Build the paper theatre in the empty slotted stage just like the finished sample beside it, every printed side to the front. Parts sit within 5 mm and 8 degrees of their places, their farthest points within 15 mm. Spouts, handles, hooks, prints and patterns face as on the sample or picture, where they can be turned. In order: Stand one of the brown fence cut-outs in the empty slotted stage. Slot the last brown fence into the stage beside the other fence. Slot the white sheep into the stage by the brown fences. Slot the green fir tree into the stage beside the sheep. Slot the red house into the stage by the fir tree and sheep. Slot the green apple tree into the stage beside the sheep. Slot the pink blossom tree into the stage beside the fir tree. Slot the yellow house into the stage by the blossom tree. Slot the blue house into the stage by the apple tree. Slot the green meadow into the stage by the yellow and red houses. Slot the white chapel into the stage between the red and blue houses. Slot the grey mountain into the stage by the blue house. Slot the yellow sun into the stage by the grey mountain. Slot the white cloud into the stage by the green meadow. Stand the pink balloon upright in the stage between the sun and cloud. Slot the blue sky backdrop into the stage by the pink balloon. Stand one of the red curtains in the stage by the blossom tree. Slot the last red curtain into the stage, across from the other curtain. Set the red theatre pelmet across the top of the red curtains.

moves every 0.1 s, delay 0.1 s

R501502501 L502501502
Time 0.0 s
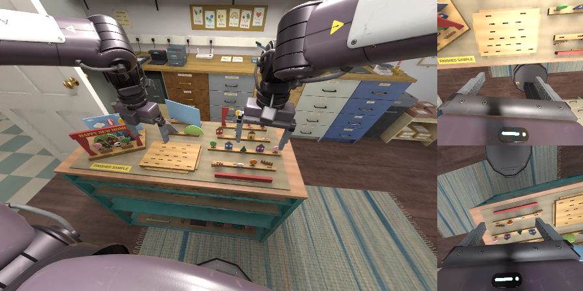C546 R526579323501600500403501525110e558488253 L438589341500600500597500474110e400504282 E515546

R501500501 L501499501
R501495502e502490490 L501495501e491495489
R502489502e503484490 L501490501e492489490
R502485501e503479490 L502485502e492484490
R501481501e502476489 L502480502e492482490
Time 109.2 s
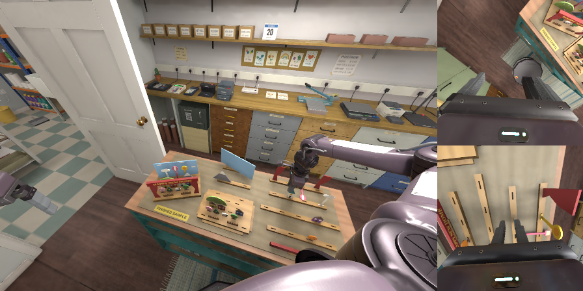C542 R589667350500600500529500596020e612561293 L383591281500600500593500537110e389506210 E478542

R515507503
R506508502
R502507502
hold
hold
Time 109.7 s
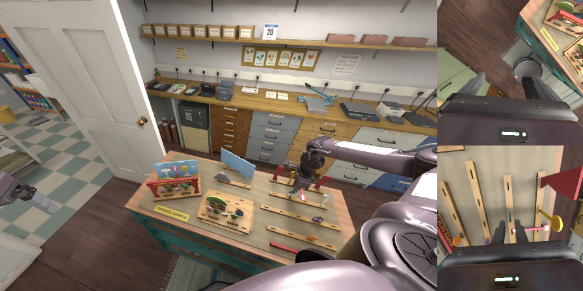C542 R594669351500600500529500596020e612561293 L383591281500600500593500537110e389506210 E478542

hold
R501506502500501500500
R501511502
R501516502
R501519502
R501518502
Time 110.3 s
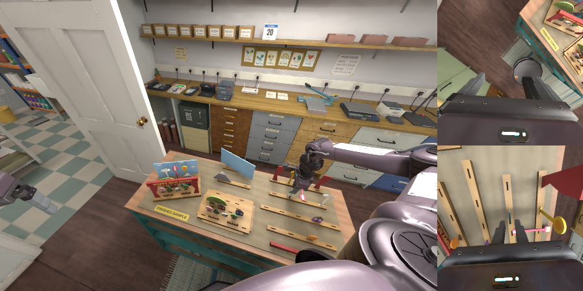C542 R594674351500600500530500595020e610563296 L383591281500600500593500537110e389506210 E478542

R501514501
R500509501
R501505501500501500500
R501503502
hold
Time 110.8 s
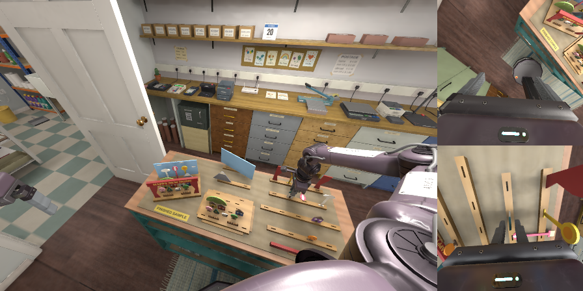C542 R594678351500600500531500595020e609564297 L383591281500600500593500537110e389506210 E478542

hold
R501503502500500500479
hold
hold
hold
hold
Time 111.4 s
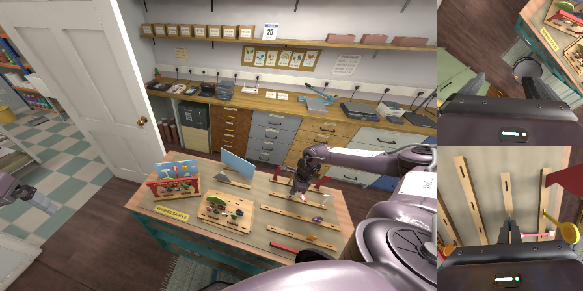C542 R594678351500600500531500595003e609564297 L383591281500600500593500537110e389506210 E478542

hold
hold
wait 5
R501498503
R501491503
R499483503
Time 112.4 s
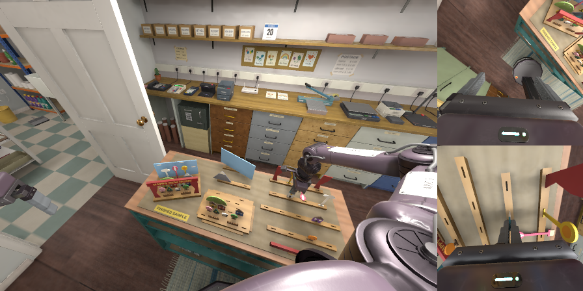C542 R594676351500600500530500595003e610563296 L383591281500600500593500537110e389506210 E478542

R496478503
R488485502
R477495504
R462500506e494498511
R450502505499499500500e489498516
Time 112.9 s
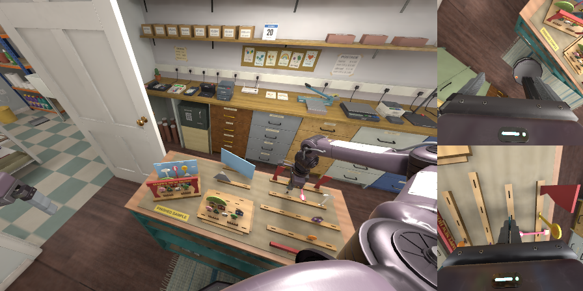C542 R583669352500600501531499595003e609561297 L383591281500600500593500537110e389506210 E478542

R443502502e486500518
R440503497e484501519
R440502493500500501500e482500520
R440502490e480501520
R441502485e477505520
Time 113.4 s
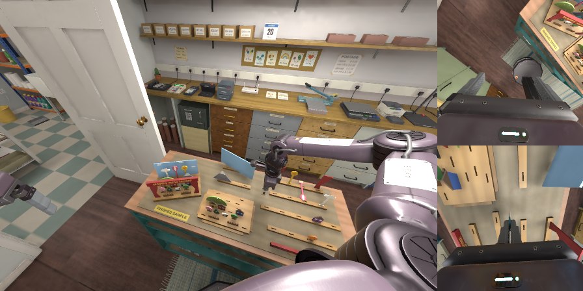C542 R550668349500600500530500595003e599562309 L384591281500600500593500537110e389506209 E478542

R442502481e473505521
R445502477
R448502475
R455502475
R463502477
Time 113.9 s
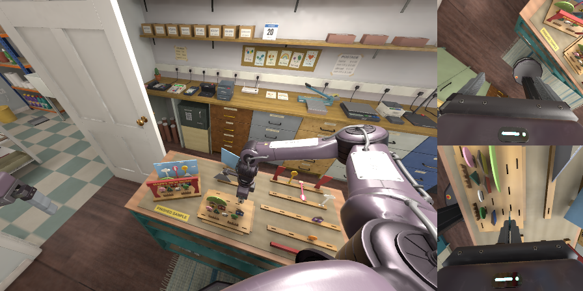C542 R520668335500600500530500595003e584566319 L384591281500600500593500537110e390506209 E478542

R474504483
R485505490500499500500
R494507496
R499508500
hold
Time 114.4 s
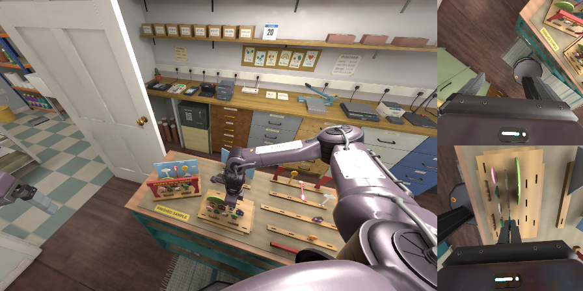C542 R512671330500600501529500596003e578569322 L384591281500600500593500537110e390506209 E478542

hold
hold
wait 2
R500501501
hold
hold
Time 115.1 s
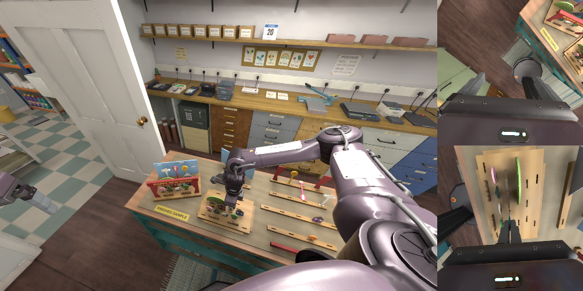C542 R512670330500600501529500596003e578569322 L384591281500600500593500537110e390506209 E478542

hold
R501505501
R501508501499501500500
R501509502
R500508502
R500507501
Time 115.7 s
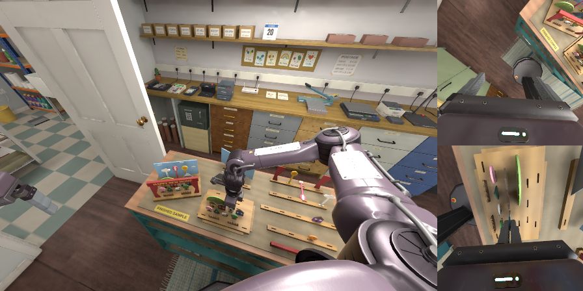C542 R512673330500600500530500595003e577570322 L384591281500600500593500537110e390506209 E478542

R501507501
R501508501
R501508502
R500510502
R500511501
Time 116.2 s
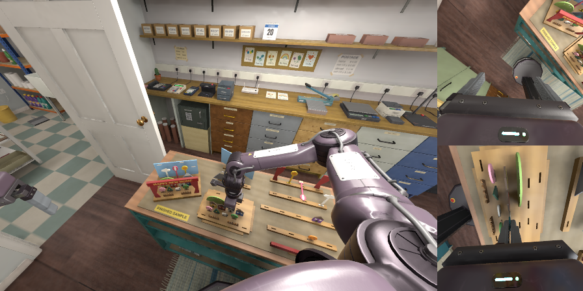C542 R512677330500600500530500595003e576572322 L384591281500600500593500537110e390506210 E478542

R501508501
hold
hold
R501507502500500501510
hold
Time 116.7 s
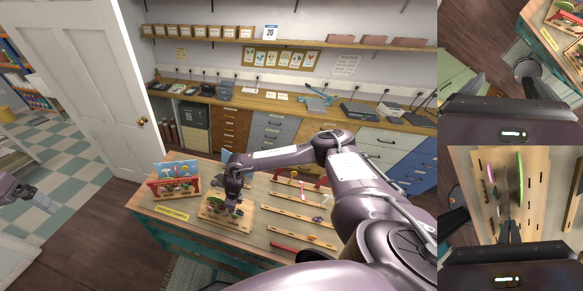C542 R512677330500600500530500595003e576572323 L384591281500600500593500537110e390506210 E478542

hold
hold
hold
R500501501
R500500500
